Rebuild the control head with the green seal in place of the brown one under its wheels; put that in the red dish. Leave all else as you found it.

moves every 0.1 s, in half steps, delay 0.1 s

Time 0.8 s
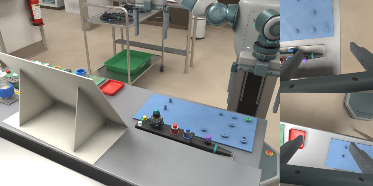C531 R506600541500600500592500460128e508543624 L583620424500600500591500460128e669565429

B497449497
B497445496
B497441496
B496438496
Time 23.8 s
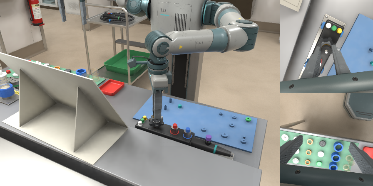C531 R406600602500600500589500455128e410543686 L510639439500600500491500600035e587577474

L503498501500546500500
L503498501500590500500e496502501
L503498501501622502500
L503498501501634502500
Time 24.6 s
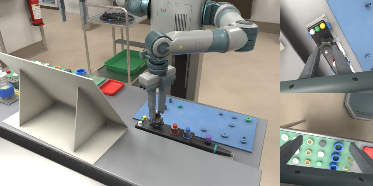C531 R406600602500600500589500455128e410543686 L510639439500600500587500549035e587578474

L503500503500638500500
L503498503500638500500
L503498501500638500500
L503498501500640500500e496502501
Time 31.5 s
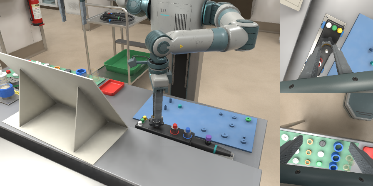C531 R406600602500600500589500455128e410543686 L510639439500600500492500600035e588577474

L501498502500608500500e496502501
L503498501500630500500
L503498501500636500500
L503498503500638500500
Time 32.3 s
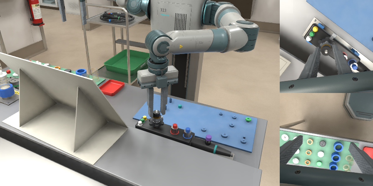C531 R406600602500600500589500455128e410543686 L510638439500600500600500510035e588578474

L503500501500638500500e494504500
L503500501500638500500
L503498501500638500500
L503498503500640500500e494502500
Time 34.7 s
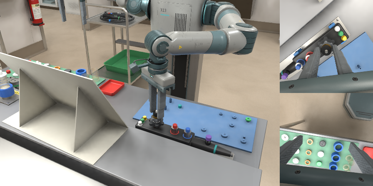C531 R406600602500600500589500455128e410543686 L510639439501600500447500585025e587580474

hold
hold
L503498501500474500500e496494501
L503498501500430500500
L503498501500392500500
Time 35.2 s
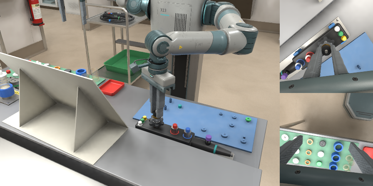C531 R406600602500600500589500455128e410543686 L510639439500600500444500583024e587580474

L503498501500370500500e496498501
L504498500500364500500
L504498500500362500500
L504498500500362500500e498498501
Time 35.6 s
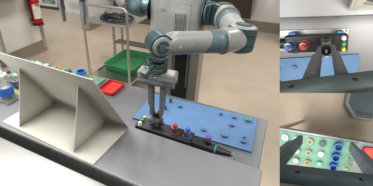C531 R406600602500600500589500455128e410543686 L510639439500600500401500517024e587579474

L504498500500362500500
L504498500500362500500
L504498500500360500500e494498500
L504498500500360500500
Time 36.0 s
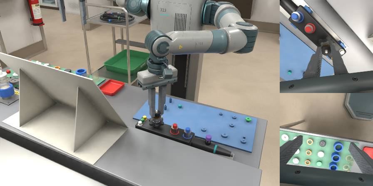C531 R406600602500600500589500455128e410543686 L510639439500600500415500448024e587579474

L504498500500360500500
L504498500500362500500e494496500
L504498500500362500500
L504498500500362500500
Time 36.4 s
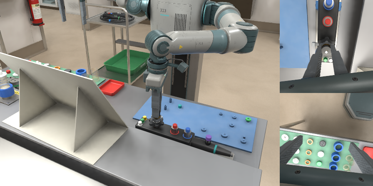C531 R406600602500600500589500455128e410543686 L510639439500600500481500402024e587579474

L504498500500362500500
L505498502500362500500e496498500
L505498502500360500500
L505498502502360499500
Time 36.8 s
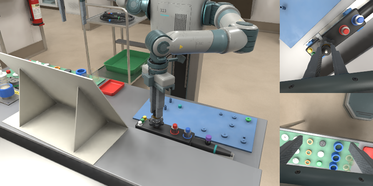C531 R406600602500600500589500455128e410543686 L510639439499600500559500420024e588579474

L505498502502362499500e492494501
L505498502502362499500
L505498502500362500500
L505498502500362500500
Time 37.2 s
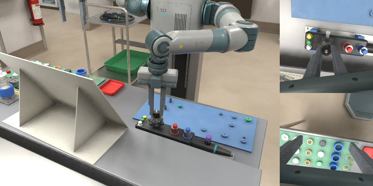C531 R406600602500600500589500455128e410543686 L510638439500600500600500500024e588578474

L505498502500362500500e491498499
L505498502502362499500
L503498503502360499500
L503498501502360499500e490492502
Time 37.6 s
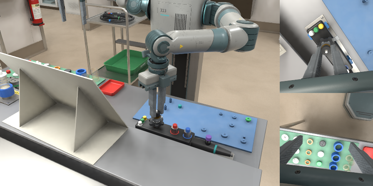C531 R406600602500600500589500455128e410543686 L510638439500600500568500574024e588577474

L503498501500362500500
L503498501500386500500
L503498501500430500500
hold
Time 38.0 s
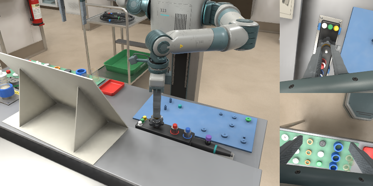C531 R406600602500600500589500455128e410543686 L510638439500600500499500600024e588576474

hold
hold
hold
L503498501500500500511
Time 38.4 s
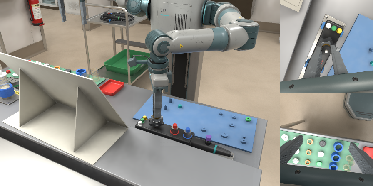C531 R406600602500600500589500455128e410543686 L510638439500600500492500600024e588576474

hold
hold
hold
L503498501500508500500
L503498501500546500500
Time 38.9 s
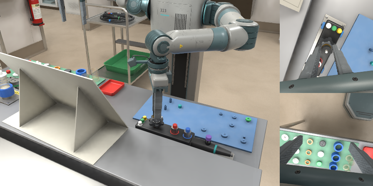C531 R406600602500600500589500455128e410543686 L510638439500600500492500600035e588576474

L503498501500590500500
L503498501500622500500
L503498501500634500500e496502501
L504498500500636500500
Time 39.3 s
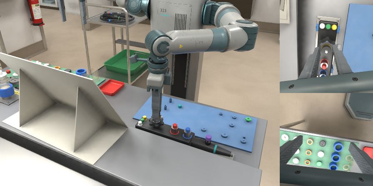C531 R406600602500600500589500455128e410543686 L510638439500600500533500594035e587577474

L504498500500638500500
L503498501500638500500e496502501
L503498501500638500500
L503498501500638500500
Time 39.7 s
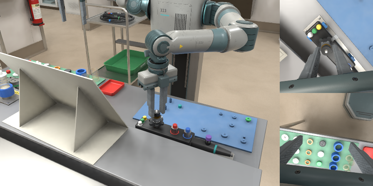C531 R406600602500600500589500455128e410543686 L510638439500600500592500540035e587578474

L503498503500638500500
L503498503500638500500e494500500
L503498501500638500500
L503498501500638500500
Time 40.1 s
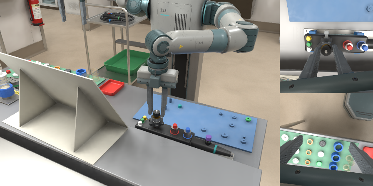C531 R406600602500600500589500455128e410543686 L510638439500600500591500460035e587578474

L503498501500640500500
L503498501500640500500e496500501
L503498501500638500500
L503498501500638500500
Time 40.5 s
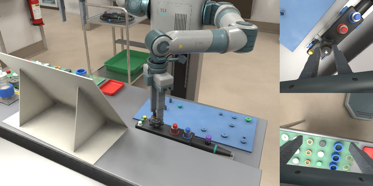C531 R406600602500600500589500455128e410543686 L510638439500600500532500405035e587579474

L503498501501638502500
L503500501501638502500e498502501
L504500500500638500500
L503498501498638501500
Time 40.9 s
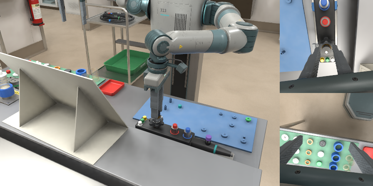C531 R406600602500600500589500455128e410543686 L510638439500600501452501412035e587579474

L503498501500638500500
L503498501500638500500e496500501
L503498501500638500500
L503498501501640502500
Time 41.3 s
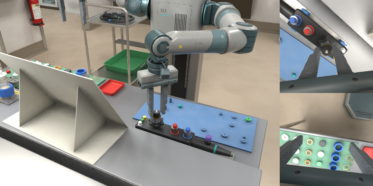C531 R406600602500600500589500455128e410543686 L510638439501600500403501476035e587579474

L503498501501640502500
L503498501500638500500e496500501
L503498501498630501500
L503498501500592500500
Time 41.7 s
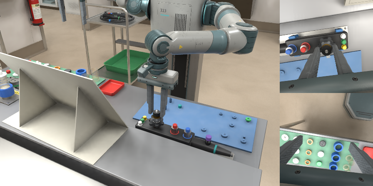C531 R406600602500600500589500455128e410543686 L510638439500600500417500556035e587580474

L503498501500548500500
hold
L503498501500504500465
hold
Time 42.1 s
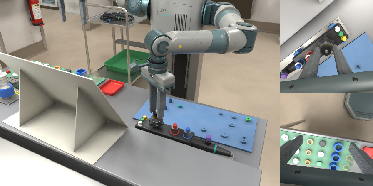C531 R406600602500600500589500455128e410543686 L510638439501600500446500584035e587579474

hold
hold
L504498500501492502500
L504498500500454500500
L504498500500412500500e501498502
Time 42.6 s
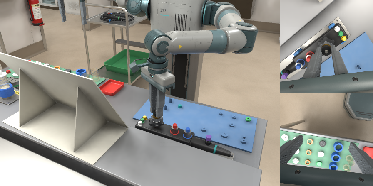C531 R406600602500600500589500455128e410543686 L510638439500600500445500584025e587579474

L504498500500380500500
L504498500500368500500
L504498500500364500500
L504498500500364500500e494498500
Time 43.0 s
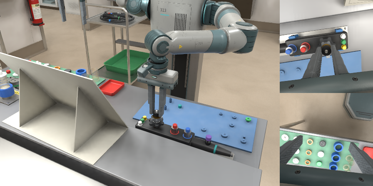C531 R406600602500600500589500455128e410543686 L510638439500600500407500538025e587579474

L504498500500364500500
L504498500500364500500
L504498500500364500500e498498501
L504496500500364500500
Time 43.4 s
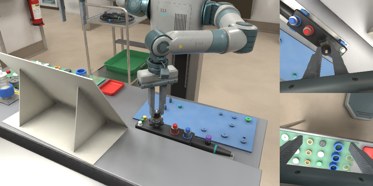C531 R406600602500600500589500455128e410543686 L510638439500600501409500459025e587579474

L504496500499364498500
L504496500499364498500e494498502
L504496500500364500500
L504496500500364500500e494496500
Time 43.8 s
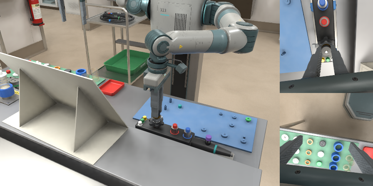C531 R406600602500600500589500455128e410543686 L510638439500600500468500405025e587579474

L504496500500362500500
L504496500500362500500e494496500
L504496500500364500500
L504496500502364499500e494494502
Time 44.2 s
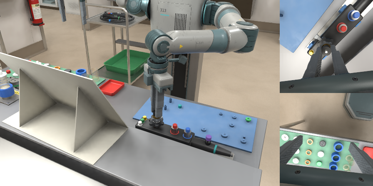C531 R406600602500600500589500455128e410543686 L510638439500600500556500417025e588578474

L504496500502364499500
L504496500500364500500
L504496500500364500500e494496500
L504496500500364500500
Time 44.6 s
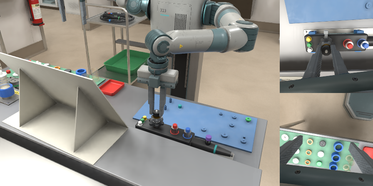C531 R406600602500600500589500455128e410543686 L510638439500600500596500473025e587578474

L504496500500362500500
L504496500500370500500e496496501
L503496503500408500500
hold
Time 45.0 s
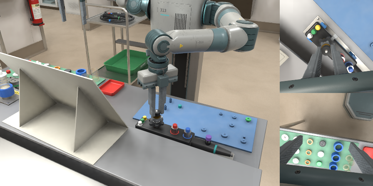C531 R406600602500600500589500455128e410543686 L510638439500600500581500558025e588577474

L503498501500484500500
hold
hold
hold
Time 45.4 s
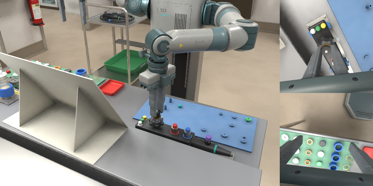C531 R406600602500600500589500455128e410543686 L510638439500600500573500568025e587577474

L503478501
L503458501
L503440503
L508436503500502500500
L523446509500508500500
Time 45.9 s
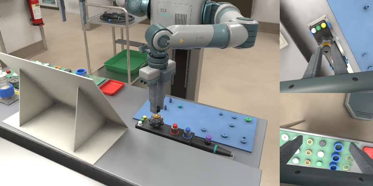C531 R406600602500600500589500455128e410543686 L510631439500600500573500568025e587573475

L541460512500516500500
L568486521500528500500
L590504528500538500500e595504496
L602518532502542499500
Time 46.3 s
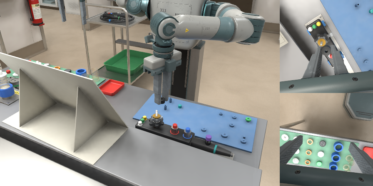C531 R405600602500600500589500455128e410543686 L515625441500600499579500562025e593571474

L607522534502544499500
L605522535502546499500
L605522535502546499500
L606524536502546499500
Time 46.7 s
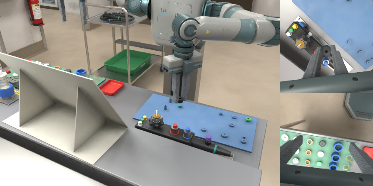C531 R406600602500600500589500455128e410543686 L535629446500600499593501536025e617574475

L608526536502546499500
L603528533502546499500
L598532531502544499500
L585540527502544499500e579520528
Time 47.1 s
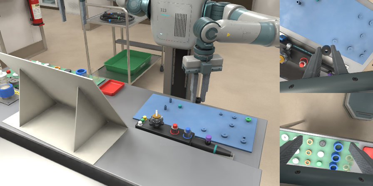C531 R406600602500600500589500455128e410543686 L551633451499600499599501512025e631577478

L573550523502546499500e568522526
L558562518502546499500e551524521
L544576515500546500500
L530588510500544500500
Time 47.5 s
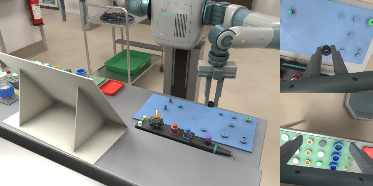C531 R406600602500600500589500455128e410544686 L565643456500600500598500482025e646583483

L517592506500542500500
L508586505500536500500
L503570503500530500500
L501550502
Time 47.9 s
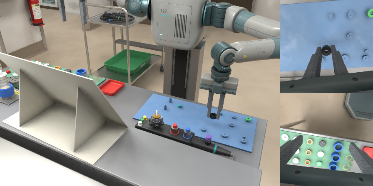C531 R406600602500600500589500455128e410544686 L568657457500600501592500461025e648588484

L501534502498510501513
L503520501
hold
hold
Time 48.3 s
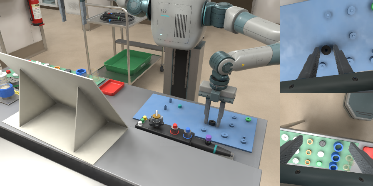C531 R406600602500600500589500455128e410544686 L568665457500600500588500453038e648592484

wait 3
L501498502
L499498503
hold
hold
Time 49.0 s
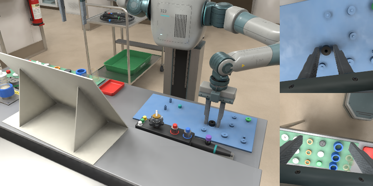C531 R406600602500600500589500455128e410544686 L568665457500600500588500453038e648592484

hold
L503476501
L502450499
L500416500
L493392498e487450494
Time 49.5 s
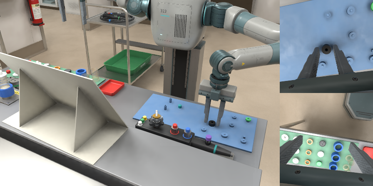C531 R406600602500600500589500455128e410544686 L567662457500600500588500453038e648591484

L476382494
L454384487502500499503
L428406479
L403426471
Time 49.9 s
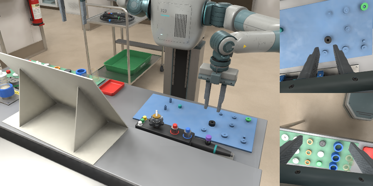C531 R406600602500600500589500455128e410543686 L562641455500600500588500453041e641580481

L388450466
L381464464
L379472465
L377476464e371478481
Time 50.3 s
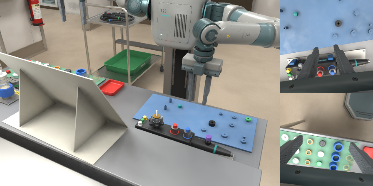C531 R406600602500600500589500455128e410543686 L543632449500600501588500453041e620577475

L377476464
L379478463
L384492465
L395510467
